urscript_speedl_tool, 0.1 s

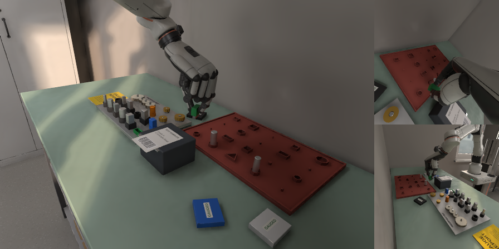R 38 275 644, 0 100 1, 88 0 -48, 2, tips 21 49 176, 23 81 177, 9 65 89, -14 61 80, -31 59 72. Base. Camera 394, 2 46 89, 100 -3 0

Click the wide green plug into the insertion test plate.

speedl(in_tool([-0.035, -0.049, 0.014, 0.00, -0.02, 0.67]), a=5)
rq_move(255)
set_thumb([0.000, 0.000, 0.000])
set_index([0.000, 0.000, 0.000])
set_middle([0.000, 0.000, 0.000])
set_ring([0.000, 0.000, 0.000])
set_little([0.000, 0.000, 0.000])
set_base([0.000, 0.000, 0.00])
